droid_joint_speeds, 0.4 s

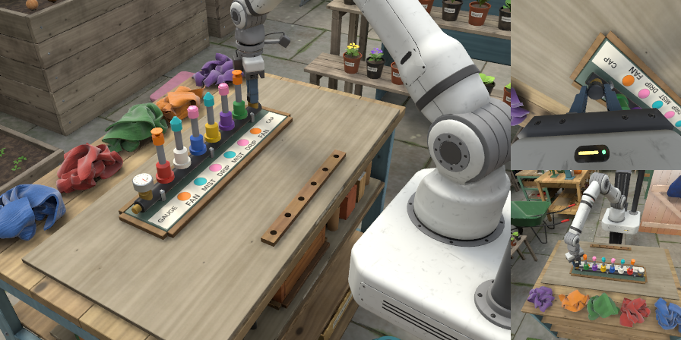R joints 16 48 82 0 50 115, 667 -177 87, 0 0 -100, -76 65 0, 31. Torso joints 537. Base. Camera -104 746 752, 51 -61 -61, -78 -62 -4

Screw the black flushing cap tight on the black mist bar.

[0.01, 0.01, -0.01, 0.01, 0.01, -1.73, 0.66, 0.000, 0.000, 0.000, 0.000]
